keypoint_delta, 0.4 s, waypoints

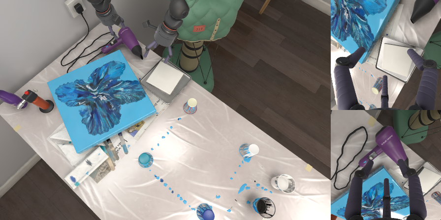R -232 766 689, 11 98 17, 88 -18 44, 64. L -37 754 532, -39 89 -23, -5 23 97, 100. Camera 926, 1 94 33, 100 -1 0

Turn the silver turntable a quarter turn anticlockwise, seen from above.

R520474494471507472514494537 L500500500
